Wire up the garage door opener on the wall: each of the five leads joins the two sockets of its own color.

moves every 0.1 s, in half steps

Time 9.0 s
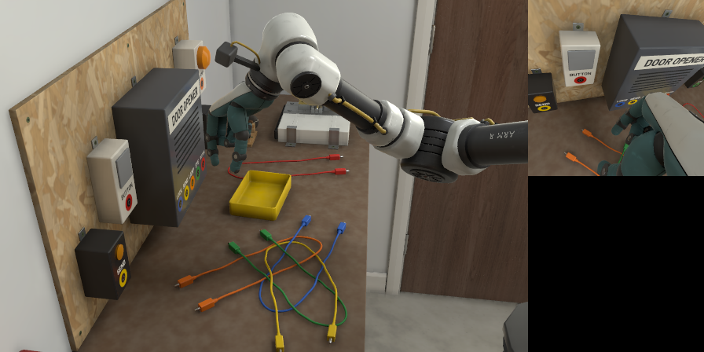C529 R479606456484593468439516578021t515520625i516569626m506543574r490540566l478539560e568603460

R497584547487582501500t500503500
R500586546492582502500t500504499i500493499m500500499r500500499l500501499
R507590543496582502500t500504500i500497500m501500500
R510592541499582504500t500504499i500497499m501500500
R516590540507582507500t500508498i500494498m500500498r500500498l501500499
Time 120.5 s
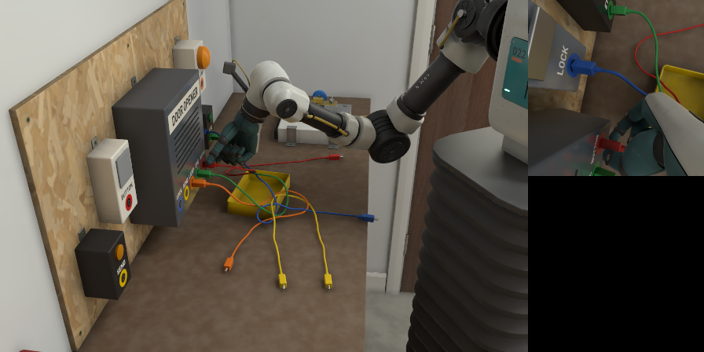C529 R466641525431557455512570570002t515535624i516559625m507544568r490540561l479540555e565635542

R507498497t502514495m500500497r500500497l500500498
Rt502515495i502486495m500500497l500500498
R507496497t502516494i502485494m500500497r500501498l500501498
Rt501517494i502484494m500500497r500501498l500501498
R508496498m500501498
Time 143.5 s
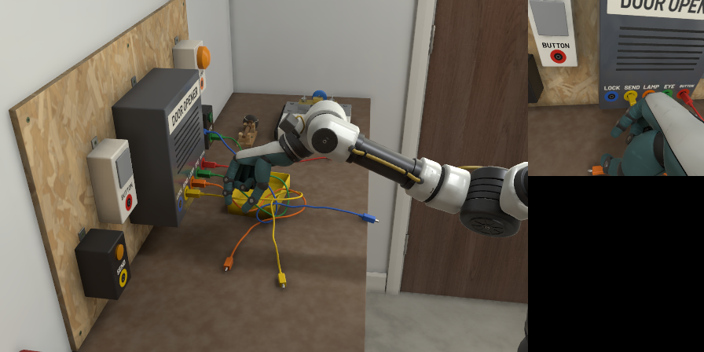C529 R484637475466584458415492553012t515527624i515566625m506543574r490540566l479539559e592623449

R562552480488428492500
R565558479488428492500
R561560482489432495500
R553558483491442496500
R539552486492458497500
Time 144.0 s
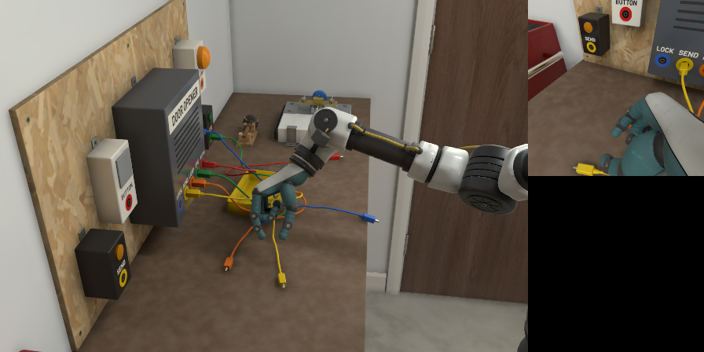C529 R499652470499581441400499500012t515527624i515566625m506543574r490540566l479539559e593616456

R525540488495472497500
R515522493
hold
R504498498
hold
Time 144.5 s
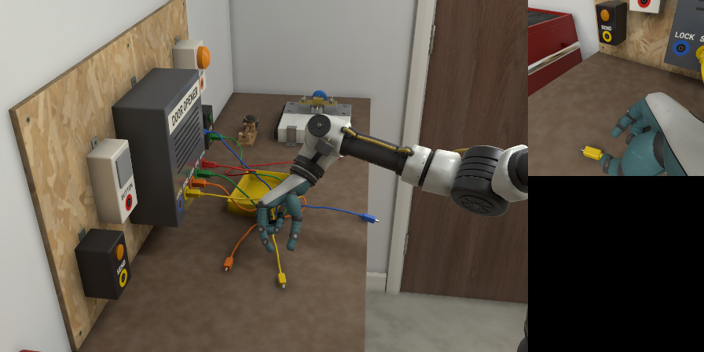C529 R502657469505580440400500492012t515527624i515567625m506543574r490540566l479539559e589616455

hold
hold
hold
R501498498
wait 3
R501502484
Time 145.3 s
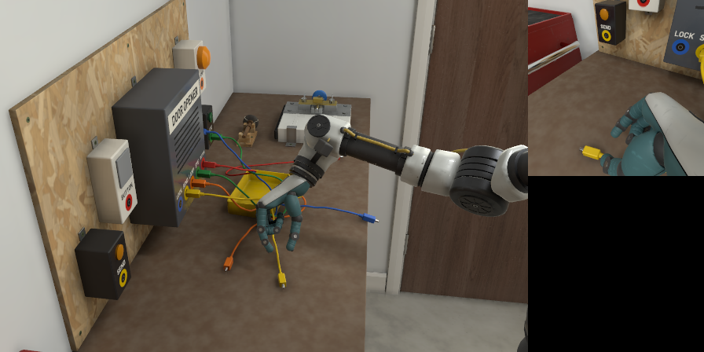C529 R502657469505580440400500492012t515527624i515567625m506543574r490540566l479539559e589616455

R502512472502498501500
R504520466
R504524469
R504528473
R503528478
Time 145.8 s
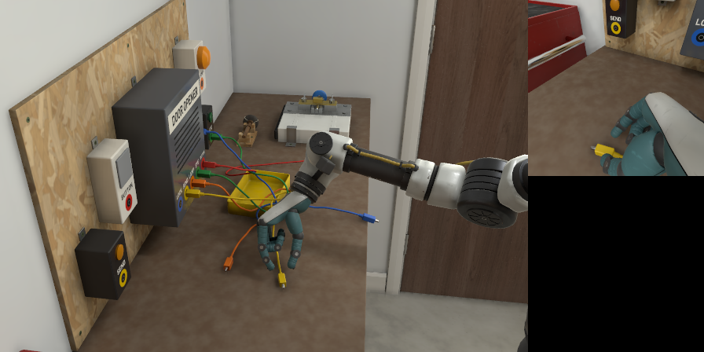C529 R502664462505580440400500491012t515527624i515567625m506543574r490540566l479539559e591620452

R503524485500498500500
R501522491
R502516494
R501510496
R501504498
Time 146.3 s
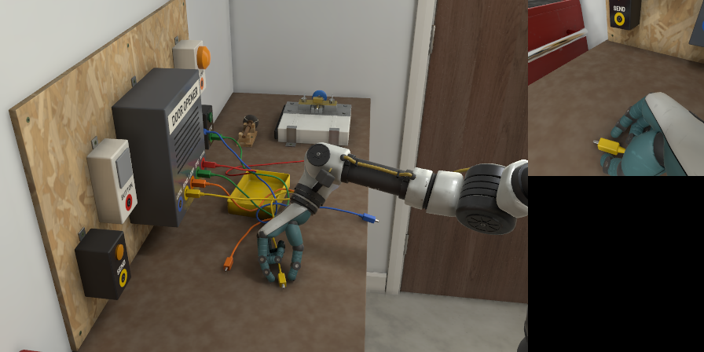C529 R502668461506580440400500490013t516527624i515567625m506543574r490540566l479539559e590622450

hold
hold
R502498497t499503500i500497500
Rt499507498i500493498m500500498r500501498l500500498
Rt500512497i501489497m500500497r500500497l501500497
Ri501490497m500500497r500500497
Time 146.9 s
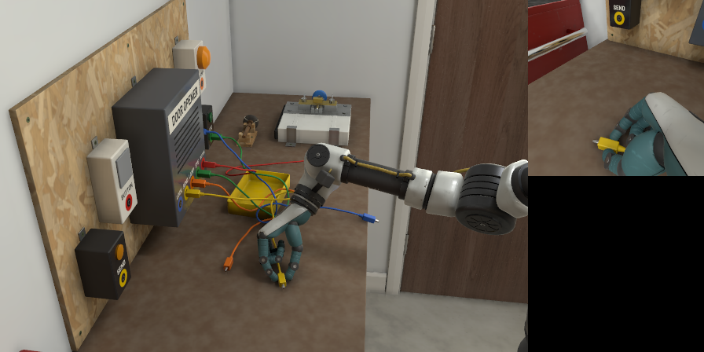C529 R502669461506580440400500490002t516535622i516559624m506543572r490540564l479539557e590622450

Ri501494499m500500497r500500497l501501497
Rt500502500i500498500m500500497r500500497
Rt500499501i500501501m500500497r500500497l500500498
Rm500500497r500501498l500501498
Rt499501500i500499500m500501498
Rt499502500i500497499
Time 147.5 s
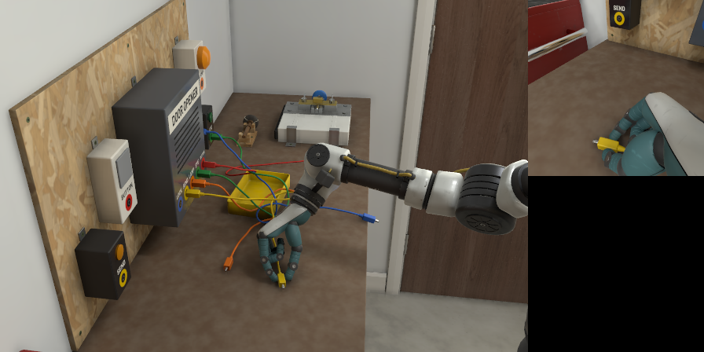C529 R502669461506580440400500490003t516534623i516560625m506544567r490541560l479540553e590622450

hold
Rl500500501
R501494498t500506498i501494498m500500499r499501499l500500499
R502484497t500508498i501492498m500500498r499501498
R498468496t500506498i501494498m500500497l500501498
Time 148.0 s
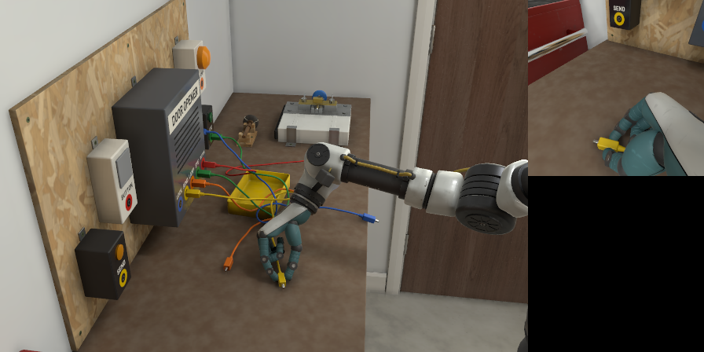C529 R502668461506580440400500490002t516535623i516559624m506544566r490542559l479541553e590622450

R493452493t500504499i500497499r500501498
R481450485497508493500
R471460475492522480500i500496499
R460478463487536467500m500500501
R451490459482548459500
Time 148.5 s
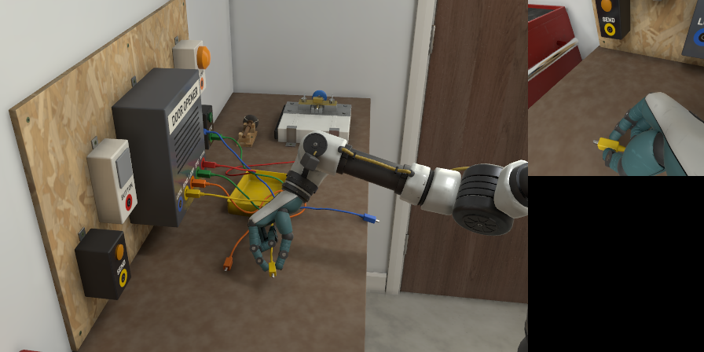C529 R497659456507576436401512503002t515535623i516559625m506544564r490542557l478542552e588622448

R443498456482556456500t501505499i501495499
R442502457482560456500t501507498i501493498m500501499
R440502456482562459500t501508497i501491497
R439498458485566463500t501509497i502490496
R436494458487568467500t501511497i502488496r500501499
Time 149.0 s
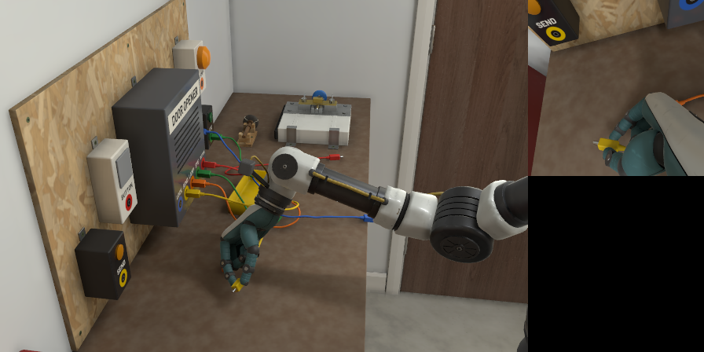C529 R482659446496564423424548544002t516535623i516559624m506545563r490542557l478542552e575625435

R438490460487570469500t501513496i502487496l500500499
R437484461489572473500
R437480464489574478500
R439474465490574483500t501513496i502486495
R442468467492576487500
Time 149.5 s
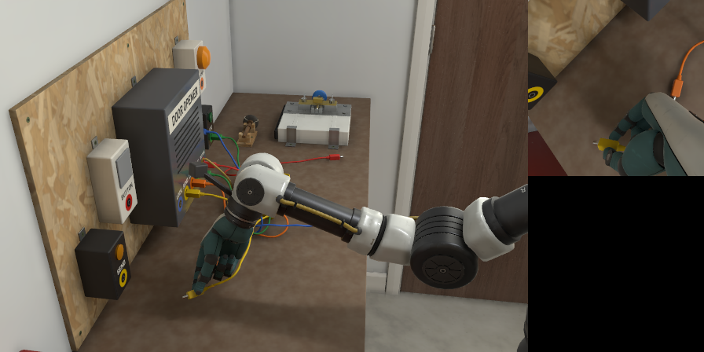C529 R464656438463560429474566570001t515536623i516559625m506545563r490543556l478542551e562624419

R446462473493572493500
R453460477495566497500
R460464484496552499500t501511496i502488496m500500499
R465472491497536501500t500507498i501493498
R476482496497522501500t501505499i501495499m500500501
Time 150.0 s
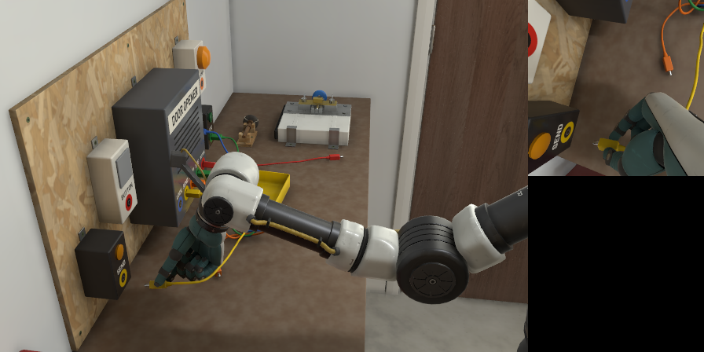C529 R451648434435559452512570570001t515536624i516559625m506545562r490543556l478542551e554619407

R489490498499510502500r500500501l501500501
Ri501494498
Ri501493498r500499501
hold
hold
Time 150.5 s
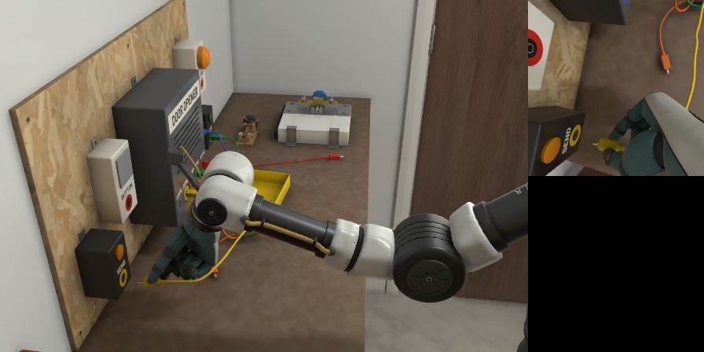C529 R450647434432558455514571569002t515535624i516559625m506545564r490542557l479542552e553618407

hold
hold
hold
hold
hold
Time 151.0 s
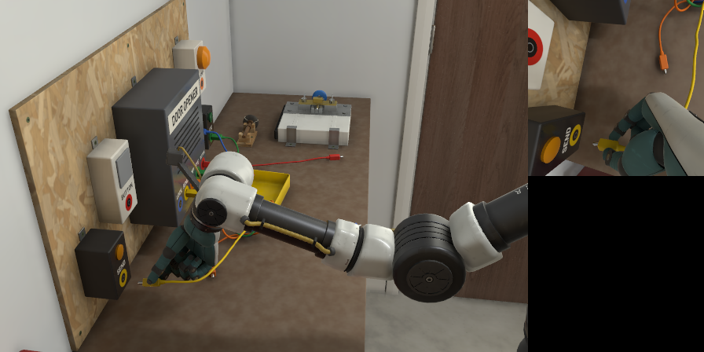C529 R450647434432558455514571569002t515535624i516559625m506545564r490542557l479542552e553618407

R493496495502512501500
R486496495502524501500
R483496493501532503500
R483494496501530503500
R483496496502520501500
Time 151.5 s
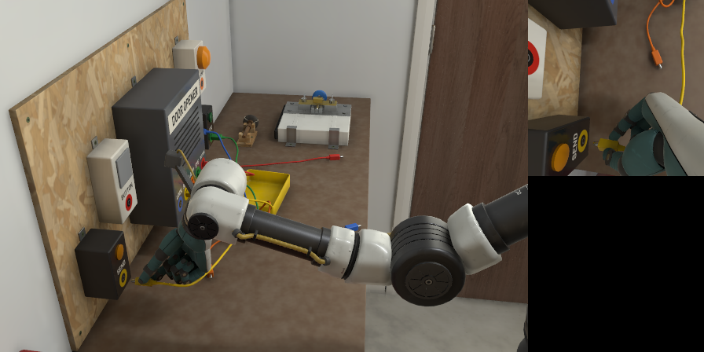C529 R446647434425557468525571566002t515535624i516559625m506545564r490542557l479542552e551616403

R484496501
R487496501
R490496500
R493496500
R494496498
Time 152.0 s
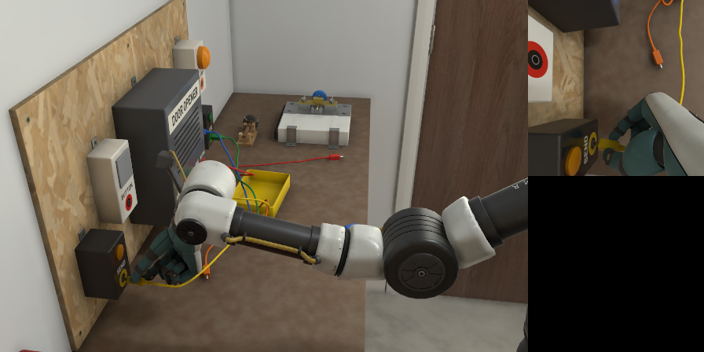C529 R443647435424558471528570565002t515535624i516559625m506545564r490542557l479542552e548612403

Rt501507498i501492498
Rt501509497i501491497
Rt502510497i502489496r500501499
Rt502512497i502487496m500500499
Rt502513496i502486495l500500499
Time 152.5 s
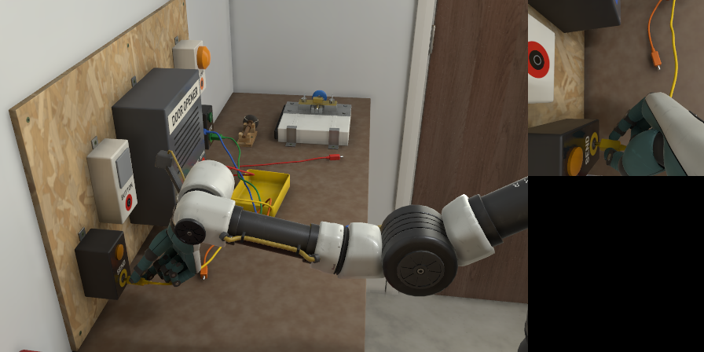C529 R443647435424558471528570565001t514536624i516559625m506545564r490543557l479542552e547612403

Rt503515495i503485494
Ri503484494
hold
hold
R495496497t504518494i503481493
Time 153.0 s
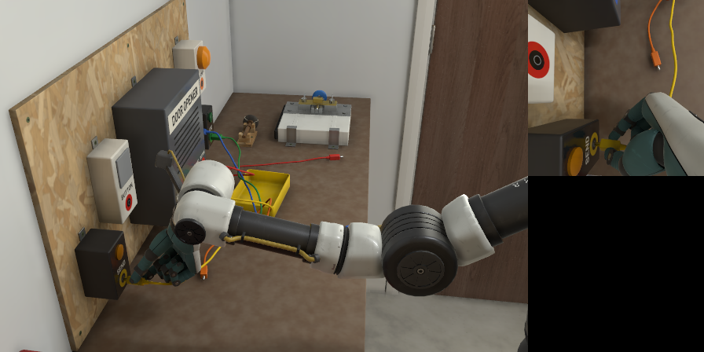C529 R443647435424558471528570565000t513537624i516559625m507545563r490543556l478542551e547612403

R491496499501500503500t505526489i505473488
R490494500500492507500t505527488i504472487
R489494502502482511500i505471486
R487494501503478514500
R487494498503480514500
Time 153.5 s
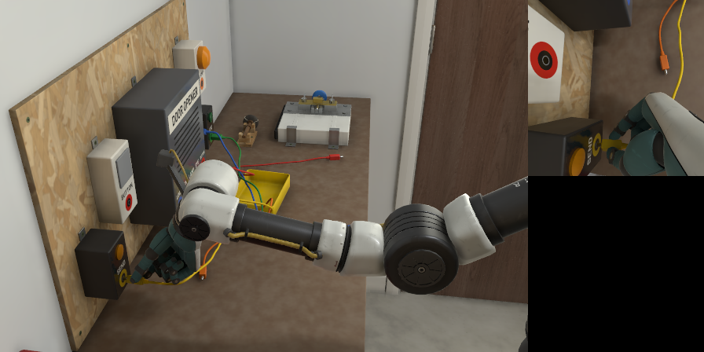C529 R442647436424554465519571568000t511538623i516559625m507545563r490543556l478542551e548613405

R483490493
R480488491499494504500
R476486489
R475486487
R475486487
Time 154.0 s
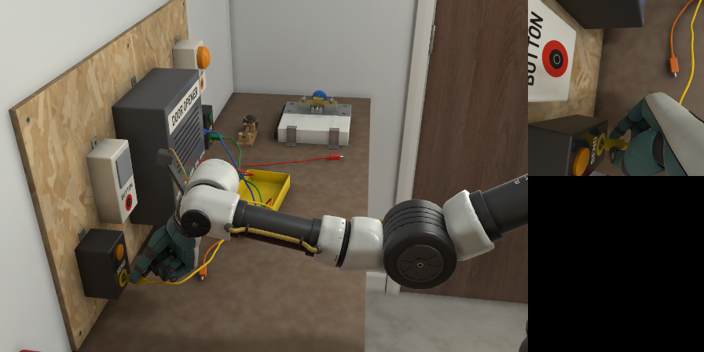C529 R440647436424553461514571569000t508540622i515561626m507545563r490543556l478542551e548612406

R476486486
hold
hold
R480488486
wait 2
R480486484t511523490i506468485
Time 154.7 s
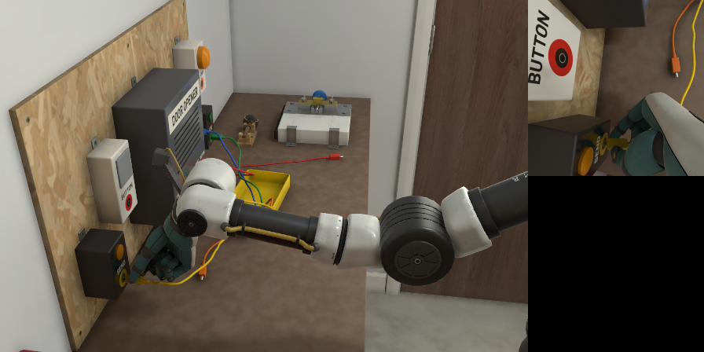C529 R439647436424553461514571569000t507542621i515561626m507545563r490543556l478542551e547610406

R479482481
R480480484i506467484
R480480486i506466484
hold
R480484486
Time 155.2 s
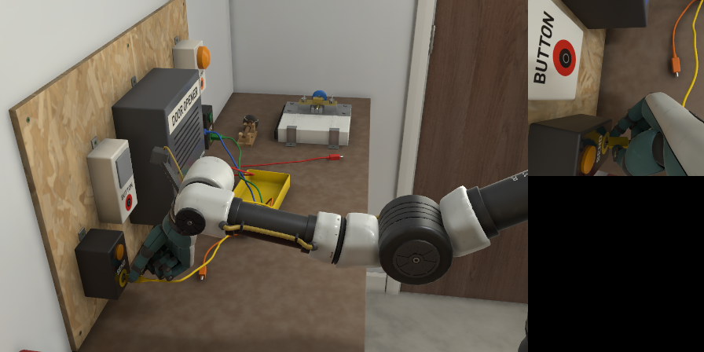C529 R439646436425553462515571569000t506544621i516563626m507545563r490543556l478542551e546610406

R481486482
R479490478
hold
R479490481
R480490484
R480488486
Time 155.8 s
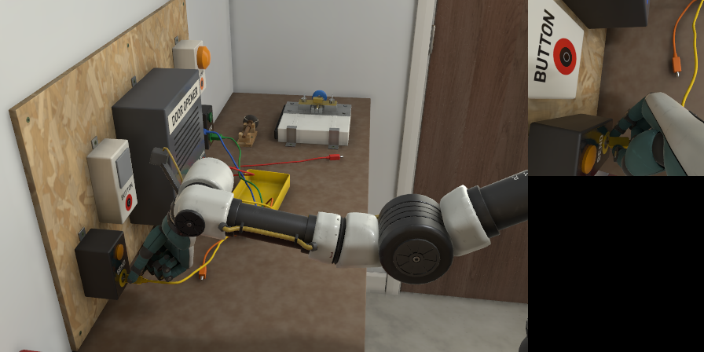C529 R439646436424553462515571569000t506544621i516563626m507545563r490543556l478542551e546609405

hold
R480486484
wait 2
R485486483t506511496i502481494
R491488484t501500500i500499500
R497490483t500498500i500501500
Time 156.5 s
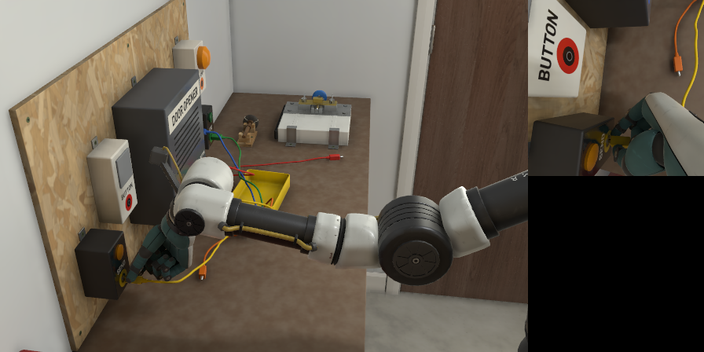C529 R438646435424552462514571569000t506544620i514567627m507545563r490543556l478542551e546610405

R505494486t500495500i501502499
R511500491500494500500
R521500495499492497500
R527502499497492493500i500496499
R529502500497492493500
